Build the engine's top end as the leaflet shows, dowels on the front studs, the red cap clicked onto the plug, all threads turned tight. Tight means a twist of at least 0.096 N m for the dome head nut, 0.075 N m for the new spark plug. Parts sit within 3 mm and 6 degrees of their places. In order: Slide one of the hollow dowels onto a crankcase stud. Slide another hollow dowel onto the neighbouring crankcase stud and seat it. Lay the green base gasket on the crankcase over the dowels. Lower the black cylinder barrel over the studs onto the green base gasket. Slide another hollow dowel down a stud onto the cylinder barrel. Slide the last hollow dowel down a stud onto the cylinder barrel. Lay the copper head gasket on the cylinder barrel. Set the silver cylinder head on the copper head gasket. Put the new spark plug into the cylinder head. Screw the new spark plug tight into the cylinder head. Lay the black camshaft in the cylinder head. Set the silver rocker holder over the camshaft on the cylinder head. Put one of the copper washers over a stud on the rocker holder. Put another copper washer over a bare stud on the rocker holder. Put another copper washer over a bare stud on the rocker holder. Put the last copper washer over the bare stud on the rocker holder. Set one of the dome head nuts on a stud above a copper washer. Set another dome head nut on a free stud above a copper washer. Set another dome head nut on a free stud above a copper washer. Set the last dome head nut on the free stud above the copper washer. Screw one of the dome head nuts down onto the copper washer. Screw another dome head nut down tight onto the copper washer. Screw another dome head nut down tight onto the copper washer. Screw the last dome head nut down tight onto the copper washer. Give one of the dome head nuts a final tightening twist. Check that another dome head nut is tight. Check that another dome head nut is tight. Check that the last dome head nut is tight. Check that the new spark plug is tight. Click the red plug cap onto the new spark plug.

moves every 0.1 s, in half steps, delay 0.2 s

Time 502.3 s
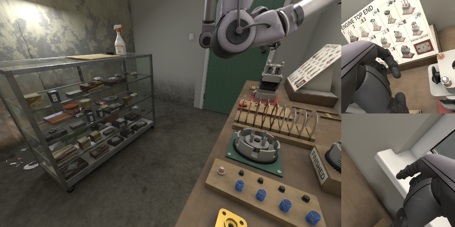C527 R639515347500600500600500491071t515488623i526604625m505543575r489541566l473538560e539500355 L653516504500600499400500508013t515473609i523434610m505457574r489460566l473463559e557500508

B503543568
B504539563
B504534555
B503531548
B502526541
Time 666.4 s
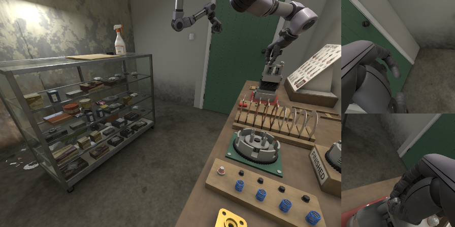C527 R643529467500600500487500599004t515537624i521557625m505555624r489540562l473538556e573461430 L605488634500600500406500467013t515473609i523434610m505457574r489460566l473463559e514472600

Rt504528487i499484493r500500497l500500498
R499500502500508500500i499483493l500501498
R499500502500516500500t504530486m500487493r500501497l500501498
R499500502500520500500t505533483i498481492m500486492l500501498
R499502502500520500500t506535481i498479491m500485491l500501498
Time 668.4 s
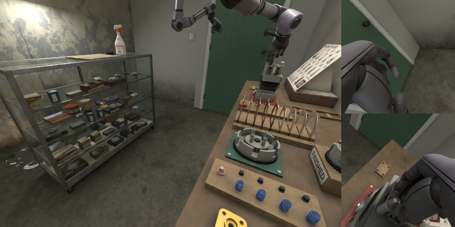C527 R643529467500600500547500588004t514536624i521558625m505554624r488543555l472540551e559459425 L605488634500600500406500467013t515473609i523434610m505457574r489460566l473463559e514472600

R499500502500520500500
R499500502500520500500
R500502504500522500500
R500500504500522500500
R500500504500522500500
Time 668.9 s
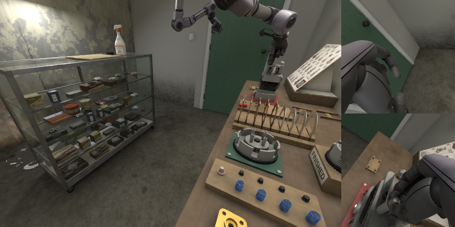C527 R643529467500600500565500576004t514536624i521557625m505554624r488543555l472540551e553460427 L605488634500600500406500467013t515473609i523434610m505457574r489460566l473463559e514472600

R501500503500522500500
R501500503500520500500
R500500504500520500500
R500500504500522500500
R501500503500522500500
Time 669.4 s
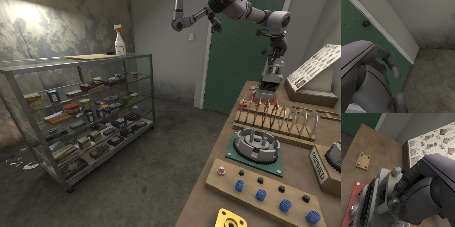C527 R643529467500600500577499563004t514536624i521557625m505554624r488543555l472540551e550462429 L605488634500600500406500467013t515473609i523434610m505457574r489460566l473463559e514472600

R501500503500520500500t510537479i498478489m500487493
R501500503499520502500
R500500504499522502500
R500500504500522500500
R500500504500522500500
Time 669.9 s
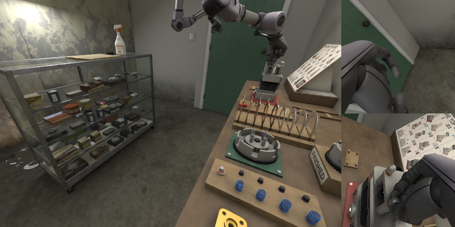C527 R643529467500600500588500547004t514536624i521557625m505554624r488543555l472540551e546464434 L605488634500600500406500467013t515473609i523434610m505457574r489460566l473463559e514472600

R501500503500522500500
R501500503500522500500
R503500503500520500500t511537479
R503500503500520500500
R503500503500522500500
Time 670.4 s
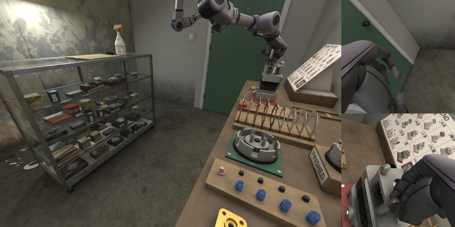C527 R643529467500600500596500529004t514536624i521557625m505554624r488543555l472540551e543466440 L605488634500600500406500467013t515473609i523434610m505457574r489460566l473463559e514472600

R502500505500522500500
R502500505500514500500t511538479m500488494
hold
hold
Rt509533484i498480491m500491495
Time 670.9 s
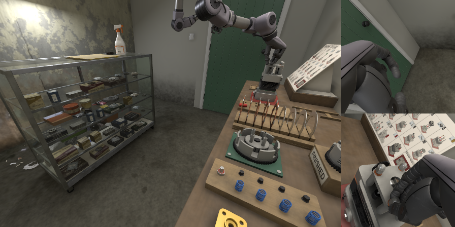C527 R643529467501600500599499514004t515536624i521557625m505553624r488543555l472540551e541468445 L605488634500600500406500467013t515473609i523434610m505457574r489460566l473463559e514472599

Rt503515495i499491497m500496498
R502500505502498501500t499500500i500500499m500501500
Rt500499500i500501500
R501502503500492500500m500501500
R499502502499484502500t501501499i500501500m500501500
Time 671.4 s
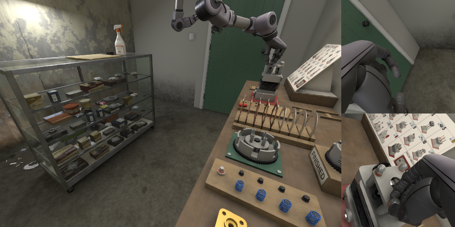C527 R643529467500600501599499514007t514534624i521558625m505554624r488543555l472540551e541468445 L605488634500600500406500467013t515473609i523434610m505457574r489460566l473463559e514472600

R500500500499468502500t501500499i500502500m500502500
R499500502500458500500t501496499i501506500m500508500r500499502l500499502
R500500500500470500500t501493500i501508500m500513500r500499505l500499504
R500500500500488500500i501505500m500512500r500499505l500499504
Rt500498501m500505501r500499505l500499505
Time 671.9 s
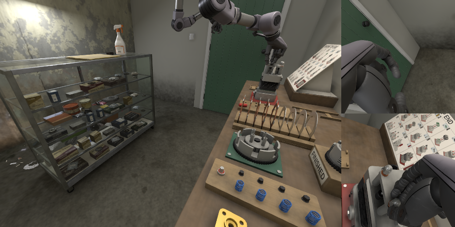C527 R643529468500600500592500539019t515529624i522564625m505562625r488543558l472539553e544466438 L605488634500600500406500467013t515473609i523434610m505457574r489460566l473463559e514472600

Rr500499505l500499504
Rm500498500r500499504l500499504
Rr500499503
Rt500505500i500497500m500497500r500499502
Rt500506500i500496500m500496500
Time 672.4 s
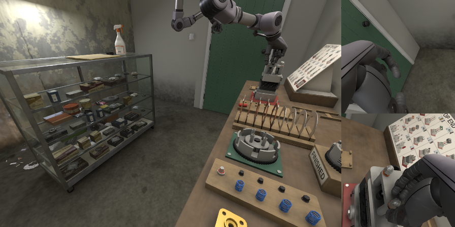C527 R643529468500600500592500540025t515527625i522566625m505567625r489541565l473538559e544465438 L605488634500600500406500467013t515473609i523434610m505457574r489460566l473463559e514472600

Ri500496500m500495500
Rt500505500i500495500m500495500
Rt500505500i500495500m500495500
Rt500500499i500495500m500495500
Rt500499499i500495500m500495500
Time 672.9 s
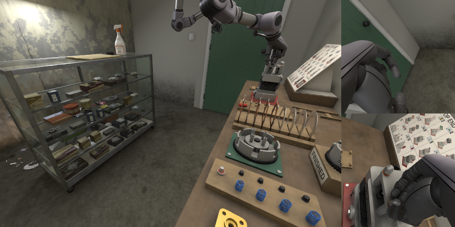C527 R643529468500600500592500540013t515533625i522561625m505561625r489540566l473538559e544465438 L605488634500600500406500467013t515473609i523434610m505457574r489460566l473463559e514472600

Ri500499500m500495500
Rt500501500i500499500m500499500
Rt502516495i499492497m500495497r500500499l500500499
Rt503528489i499486494m500489493r500500497l500500497
Rt503529488i499485494m500488493
Rt503527489i499485494r500500497
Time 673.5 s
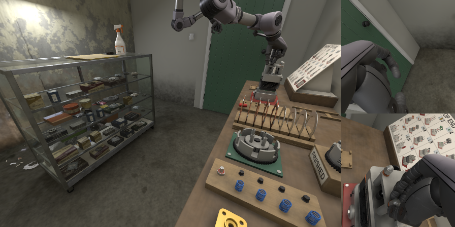C527 R643529468500600500592500540007t515534624i521557625m505555625r489540565l473538559e544465438 L605488634500600500406500467013t515473609i523434610m505457574r489460566l473463559e514472600

Rr500500497l500500498
Rl500500498
Rr500500497l500500498
Rl500501498
R500500500500504500500r500501497l500501498
R500500500500510500500
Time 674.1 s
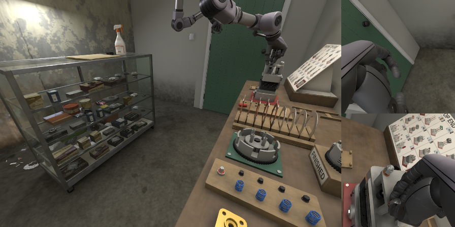C527 R643529468500600500592500540006t515535624i521556625m505555625r489540560l473538555e544465438 L605488634500600500406500467013t515473609i523434610m505457574r489460566l473463559e514472600

R501500498500514500500r500501498l500501498
R501500498500518500500
R501500498500518500500t505528487i499485493m500487493r500501499
R501500498499516502500t506530486i499484493m500486493r500501499l500501499
R501500498499516502500t506529487m500487493r500501499
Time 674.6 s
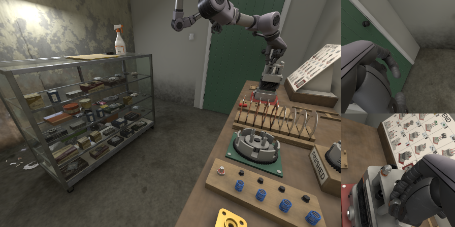C527 R643529468500600500596499529006t514535624i521556625m505555625r488542557l472539552e542467441 L605488634500600500406500467013t515473609i523434610m505457574r489460566l473463559e514472600

R501500498500518500500t506530486m500486492r500501499
R501500498500518500500t507534483i499482492m500484491
R501500498500516500500t508537481i498481491m500482490
R501500498500512500500
Rt510537481
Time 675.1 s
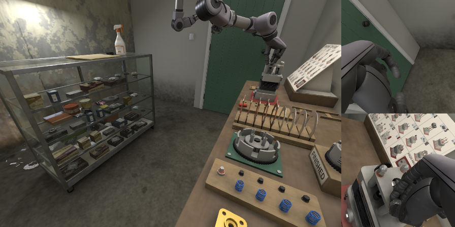C527 R643529468500600501599500514005t512535624i521555625m505555625r488543556l472540551e541468446 L605488634500600500406500467013t515473609i523434610m505457574r489460566l473463559e514472600

Rt510537480
hold
hold
R501500498499508502500
R501500498499516502500
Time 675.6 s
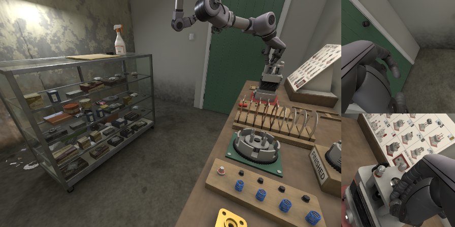C527 R643529468500600501600499510005t512535624i521555625m505555625r488543555l472540551e540468447 L605488634500600500406500467013t515473609i523434610m505457574r489460566l473463559e514472600

hold
R501500498500504500500t511536481i498480491
hold
hold
R502500501500508500500i498478489m500484490
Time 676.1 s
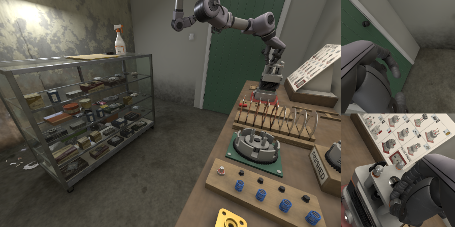C527 R643529468500600500600500503005t513535623i521556625m505554625r488543555l472540551e540469449 L605488634500600500406500467013t515473609i523434610m505457574r489460566l473463559e514472600

R502500501500514500500
R502500505500512500500t507535481i498477489m500485492
Rt504533482i498479491m500496499
Ri498476490
Rt504531483i498474489m500502501
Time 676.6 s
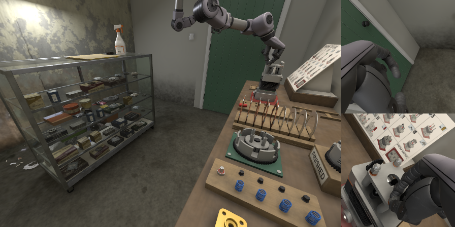C527 R642529467500600500600500495000t517542621i521558626m505536615r488543555l472540551e539469451 L605488634500600500406500467013t515473609i523434610m505457574r489460566l473463559e514472599

R513500506i498472488m500501501
R511496505t506530483i498472488
R511488505t506531483
R511478505
R512470503
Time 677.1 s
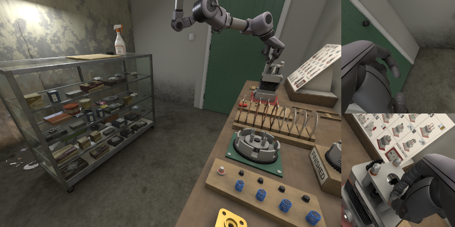C527 R642529467500600500600500495000t514544621i521559627m505534615r488543555l472540551e539469451 L605488634500600500406500467013t515473609i523434610m505457574r489460566l473463559e514472599

R508476502t507529483
R508476502
Rt506526484i498477489m500497499
hold
R500500500
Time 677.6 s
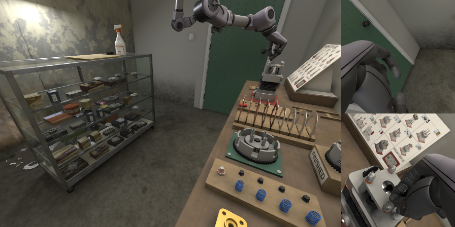C527 R643523468500600500600500495000t514550620i521553626m505537617r488543555l472540551e540469449 L605488634500600500406500467013t515473609i523434610m505457574r489460566l473463559e514472600

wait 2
Rt504517490i499484492m500504501r500499502l500499501
Rt502496499i500501498m500518506r500499505l501498505
Rt500479503i501515501m500525508r500497507
Rt499476504i501513501m500524509r500499506l500499505
Ri501510501m500521507r500499505l500499505
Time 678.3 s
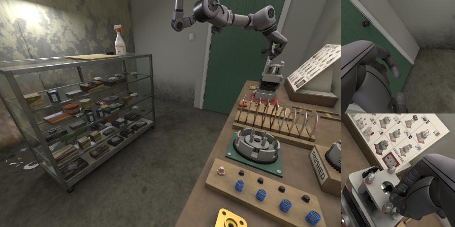C527 R643523468500600500600500495000t516549619i521556625m505541617r488542559l473539554e540469449 L605488634500600500406500467013t515473609i523434610m505457574r489460566l473463559e514472600

Rr500499504
Rt500498500i500500499
Rt501500500r500500501
hold
Rt501501501
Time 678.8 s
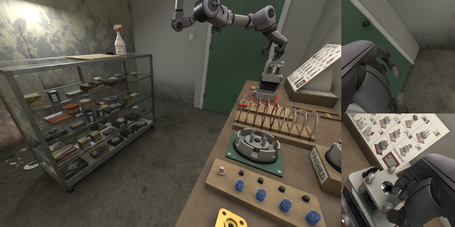C527 R643523468500600500600500495025t514527624i522567626m505567626r489540566l473537560e540469449 L605488634500600500406500467013t515473609i523434610m505457574r489460566l473463559e514472600

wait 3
R500504500
R500508500
R500514500
R500518500
R500520500
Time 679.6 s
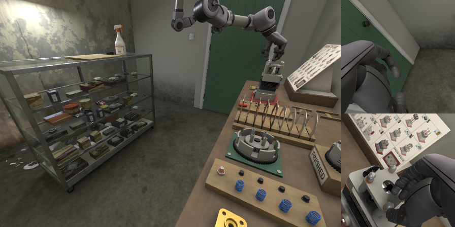C527 R643525468500600500600500495024t515528625i522567626m505567626r489540566l473537560e540469450 L605488634500600500406500467013t515473609i523434610m505457574r489460566l473463559e514472600

R500518500
R500514500
R500512500
hold
hold
